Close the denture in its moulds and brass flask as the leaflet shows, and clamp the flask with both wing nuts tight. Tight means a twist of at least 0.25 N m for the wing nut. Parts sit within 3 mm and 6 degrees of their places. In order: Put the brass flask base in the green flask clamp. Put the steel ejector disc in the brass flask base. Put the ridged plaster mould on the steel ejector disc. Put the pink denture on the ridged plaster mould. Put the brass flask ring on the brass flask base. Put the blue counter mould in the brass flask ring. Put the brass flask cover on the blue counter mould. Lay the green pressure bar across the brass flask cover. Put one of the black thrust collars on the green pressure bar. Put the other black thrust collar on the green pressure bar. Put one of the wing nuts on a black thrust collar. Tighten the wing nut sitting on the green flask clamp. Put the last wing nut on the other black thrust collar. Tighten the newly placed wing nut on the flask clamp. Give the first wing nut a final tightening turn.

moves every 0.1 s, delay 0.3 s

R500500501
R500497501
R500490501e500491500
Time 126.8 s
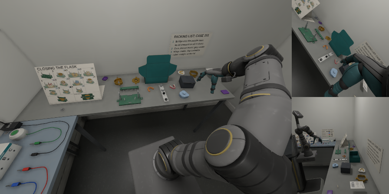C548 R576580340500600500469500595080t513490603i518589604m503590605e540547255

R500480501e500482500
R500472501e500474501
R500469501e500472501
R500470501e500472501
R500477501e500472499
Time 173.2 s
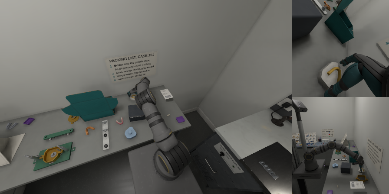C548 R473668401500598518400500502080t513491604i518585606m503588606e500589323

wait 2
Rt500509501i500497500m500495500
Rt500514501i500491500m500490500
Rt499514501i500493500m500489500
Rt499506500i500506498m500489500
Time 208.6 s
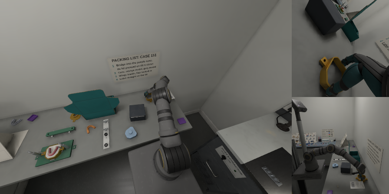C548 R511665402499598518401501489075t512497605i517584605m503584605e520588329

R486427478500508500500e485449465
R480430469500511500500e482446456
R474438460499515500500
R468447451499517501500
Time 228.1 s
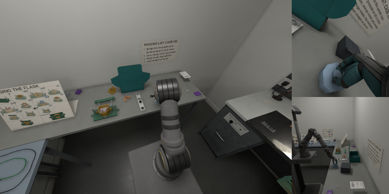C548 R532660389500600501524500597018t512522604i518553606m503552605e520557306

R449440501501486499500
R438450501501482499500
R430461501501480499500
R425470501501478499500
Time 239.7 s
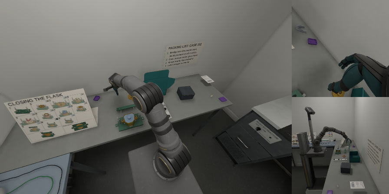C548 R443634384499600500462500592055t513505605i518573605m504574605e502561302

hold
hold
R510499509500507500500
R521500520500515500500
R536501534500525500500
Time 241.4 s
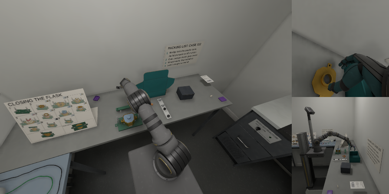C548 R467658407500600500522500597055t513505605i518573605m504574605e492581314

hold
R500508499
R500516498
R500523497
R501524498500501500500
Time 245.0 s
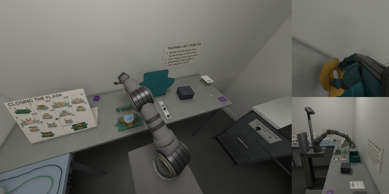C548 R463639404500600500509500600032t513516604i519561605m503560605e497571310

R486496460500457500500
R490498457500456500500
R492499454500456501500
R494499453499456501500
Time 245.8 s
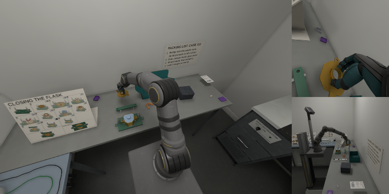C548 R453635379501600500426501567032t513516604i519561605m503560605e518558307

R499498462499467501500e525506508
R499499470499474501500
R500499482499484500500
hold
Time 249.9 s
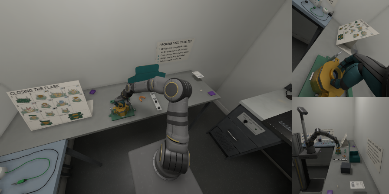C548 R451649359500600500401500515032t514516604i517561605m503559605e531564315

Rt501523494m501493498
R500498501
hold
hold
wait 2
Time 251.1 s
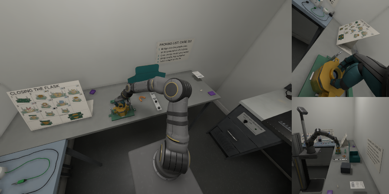C548 R451650359500600499401500513032t514516604i517561605m504560605e531565316

R500505500
R500505500
R500506500
R501505500
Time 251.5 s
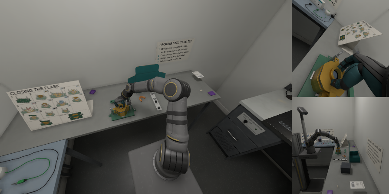C548 R451651360500600498400500510032t512516604i517561605m504560605e531567317

R501505500
R501504501
R501503500
hold
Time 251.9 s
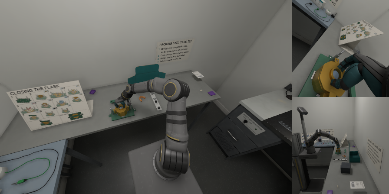C548 R451653360500600498401500510032t513516604i517561605m504560605e531568318

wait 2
Rt500512498i500492499m500496499
Rt500499500i500499500m500499500
Ri500501500m500501500
Rt500499500i500501500m500502500
Rt500499500i500502500m500502500
Rt500498500i500502500m500503500
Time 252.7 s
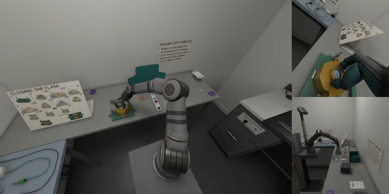C548 R451654360500600498400500510035t513514604i517563605m504561605e531568319

Rt500495500i500507500m500507500
Rt500496500i500507500m500508500
Rt500498500i500507500m500508500
Ri500501500
R500493500i500498500
R500479501
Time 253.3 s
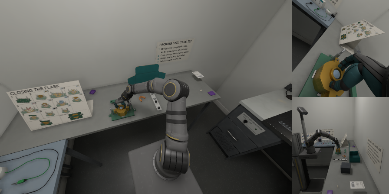C548 R451654360500600498400500510046t513510604i517570605m504568605e531568319

R498466507500507500500m500499500
R495460519500518500500m500497500
R491467530500530500500
R488480538501537500500
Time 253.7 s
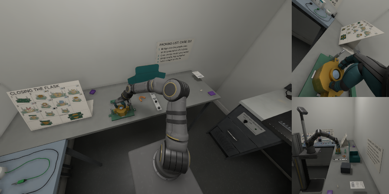C548 R451651360500600498400500510048t513510604i517569605m504572605e531566317

R487493542501541500500
R487503543501543500500
R487510543501544500500
R487515541502544500500
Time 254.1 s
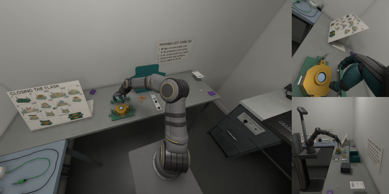C548 R448642369500600498408501540046t513510604i517569605m504569605e522561311

R488519540502544499500
R488522538502542499500
R490525532502535499500
R493529521503523499500
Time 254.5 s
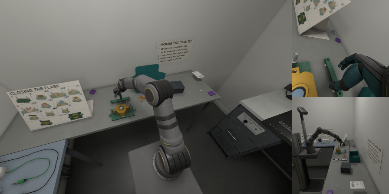C548 R444645382499600498437501578046t513510604i517569605m504569605e504564309

R497527511503512499500
R500519504502505499500
hold
hold
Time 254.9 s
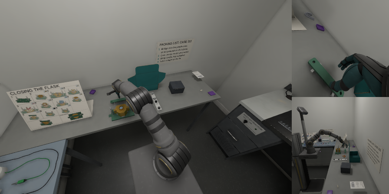C548 R441653391500600499469501595046t513510604i517569605m504569605e491574308

hold
hold
hold
hold
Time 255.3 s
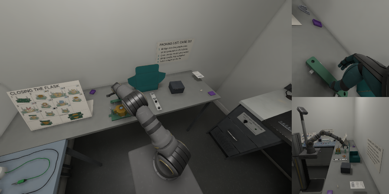C548 R441657392500600500471500596046t513510604i517569605m504569605e489576308

R501508500
R502517500
R502524500
R501525500500500501500
R501523499
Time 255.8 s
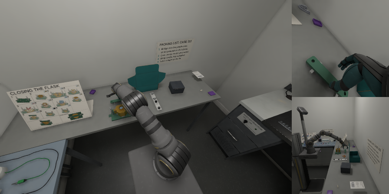C548 R441659392501600500471500596046t513510604i517569605m504569605e489576308

R501519500
hold
R501506500
hold
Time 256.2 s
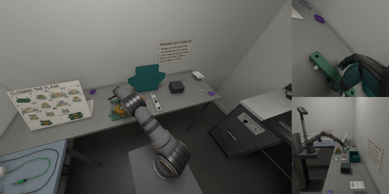C548 R441667392500600500471500596046t513510604i517569605m504569605e487580310

hold
hold
hold
Rt500505500i500495500m500495500
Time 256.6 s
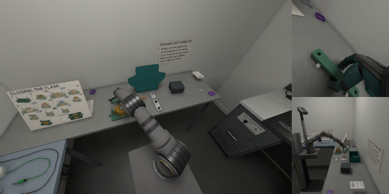C548 R441668392500600500471500596046t513510604i517569605m504569605e487581310

hold
Rt500505500i500495500m500495500
Rt500504500i500495500m500495500
Rt500504500i500494500m500495500
Rt500504500i500494500m500495500
Rt500504500i500494500m500495500
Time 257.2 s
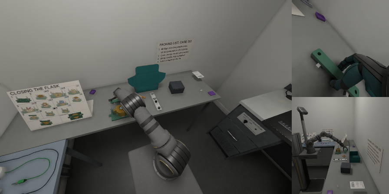C548 R441668392500600500471500596036t513514604i517563606m504564605e487581310

Rt500504500i500499500m500495500
Rt500504500m500495500
Ri500496499m500499500
Rt500510497i500490497m500497498
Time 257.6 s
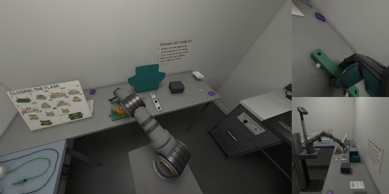C548 R441668392500600500471500596026t513519604i517558606m504558605e487581310

Rt501518495i500485496m500494497
Rt502521493i500485495m500492497
Ri499485496
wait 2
R501492500
R501480500
R501463499
R502445496
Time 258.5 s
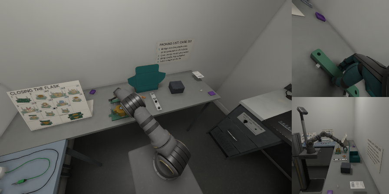C548 R442668392500600500471500596022t513521604i517556606m504556605e487581310

R504434488
R508431476
R512440461
R517456446
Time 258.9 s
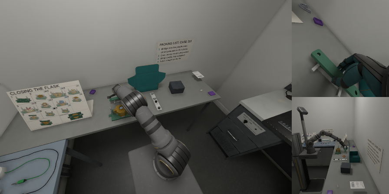C548 R442655390500600500471500596022t513521604i517556606m503556605e490573306

R520474436
R521487433
R518499442
R513509458
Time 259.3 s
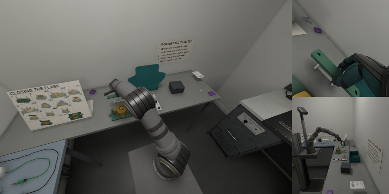C548 R446639376499600501471499596022t513521604i517556606m503556605e496558293

R508513476
R504510489
hold
R502501499499501500500
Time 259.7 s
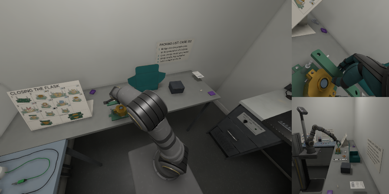C548 R450640361499600501471499596022t513521604i517556606m503556605e501552283

R501499500
hold
hold
hold
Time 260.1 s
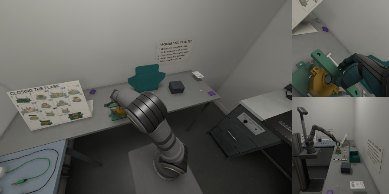C548 R451642360500600500472500596022t513521604i517556606m503556605e500552282

R501500501500499501500
R502501501500499502500
R502502501500498503500
R502503501499499503500
R502504501499499503500
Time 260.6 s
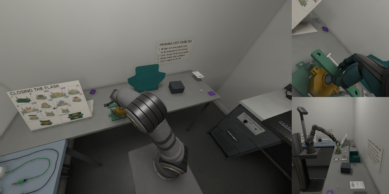C548 R451642360499600500472500596022t513521604i517556606m503556605e500552283

R502506501
R501506500
R501506500
R501505500
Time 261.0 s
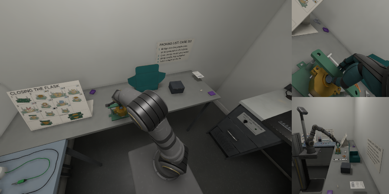C548 R451644360496600499470500596022t513521604i517556606m503556605e501552284

R501505500
R501505500t501520494i500485495
R501506500
R501506501
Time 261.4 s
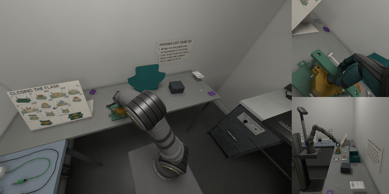C548 R451646360496600499470500596022t513521604i517556606m503556605e500553284

R501506501
R500505501
R500505500
R501505500
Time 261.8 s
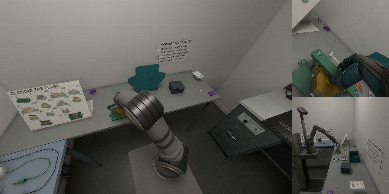C548 R451648360496600499470500596022t513521604i518556606m503556605e498554285

R501506500
R501505500
R501504500
R501502500
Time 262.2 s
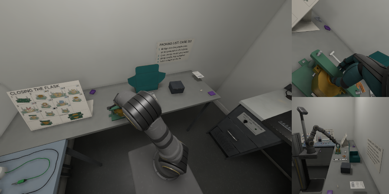C548 R451651360496600499470500596022t513521604i518556606m503556605e497555285

hold
hold
R501501500t501516496i499489497m500495499
Rt500505499i500496499m500498500
Rt500499500i500501500m500501500
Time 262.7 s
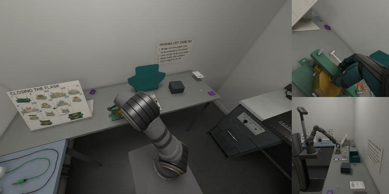C548 R451652360496600499470499596022t513521604i518556606m504556605e496555285

Rt500499500i500501500
Rt500499500i500502500m500503500
R501501501500500500500t500498500i500502500m500503501
Rt500496500i500507500m500507501
Ri500505500m500508501
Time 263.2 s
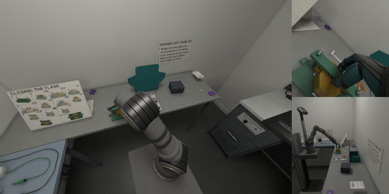C548 R451652360496600499470499596027t513518605i518558606m503557604e496555285

Rt500498500m500508501
Rm500502500
R501497500m500499500
R501485500t500501500m500498500
R503470502500499500500
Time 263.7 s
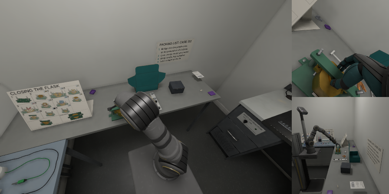C548 R451652360496600499470499596036t513515605i518563606m503565605e496555285

R511453508500497500500
R524444516500493500500
R541452527500488499500
R557468536500483499500
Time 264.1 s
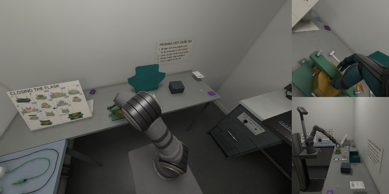C548 R451647360496600499470499595035t513515605i518563606m504563605e501552284

R569486539500480499500
R576498538501478499500
R581507529501477499500
R583513520502476499500
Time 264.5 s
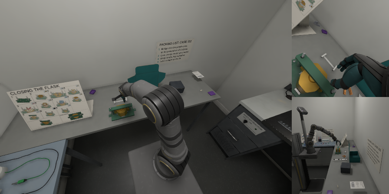C548 R464633368497600498458500591034t513516605i518563606m504563605e516549288

R584519508502476499500
R583523498502477499500
R582527489501477499500
R580529484501478499500
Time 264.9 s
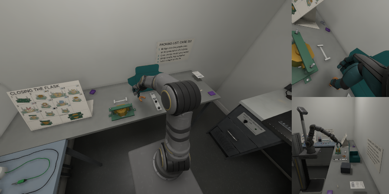C548 R489636376499600498437500577034t513516605i518563606m503563605e528550294

R574533483501480499500
R565537484501482499500
R545539488500487499500
R525537493
